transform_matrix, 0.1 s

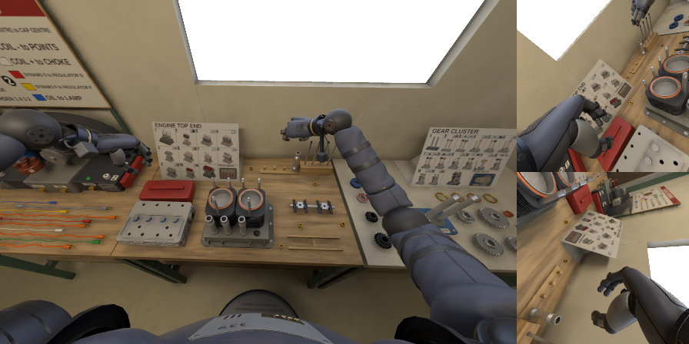R 685 -126 301, 62 -12 -78, 20 98 0, 35, tips 15 22 124, 24 72 125, 6 72 125, -10 41 66, -22 39 60. L 469 372 353, 0 0 -100, -91 42 0, 24, tips 15 -27 124, 24 -67 125, 6 -67 125, -10 -40 66, -22 -39 59. Base. Head 2 49. Camera 128 2 739, 65 2 -76, 3 -100 0
right matrix: -0.761 0.198 0.618 0.685 0.155 0.980 -0.122 -0.126 -0.630 0.003 -0.776 0.301; gripper: 0.035; thumb: 0.015 0.022 0.124; index: 0.024 0.072 0.125; middle: 0.006 0.072 0.125; ring: -0.010 0.041 0.066; little: -0.022 0.039 0.060
left matrix: -0.416 -0.909 -0.002 0.469 -0.909 0.416 0.000 0.372 0.000 0.002 -1.000 0.353; gripper: 0.024; thumb: 0.015 -0.027 0.124; index: 0.024 -0.067 0.125; middle: 0.006 -0.067 0.125; ring: -0.010 -0.040 0.066; little: -0.022 -0.039 0.059
base: 0.000 0.000 0.000
head: 0.031 0.864

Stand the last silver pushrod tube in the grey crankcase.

right matrix: -0.746 0.248 0.619 0.713 0.188 0.969 -0.161 -0.143 -0.639 -0.004 -0.769 0.257; thumb: 0.015 0.021 0.124; ring: -0.010 0.041 0.065; little: -0.021 0.039 0.060
left matrix: -0.417 -0.909 -0.002 0.470 -0.909 0.417 0.000 0.372 0.001 0.002 -1.000 0.352; middle: 0.006 -0.066 0.125; ring: -0.010 -0.041 0.066; little: -0.021 -0.039 0.059
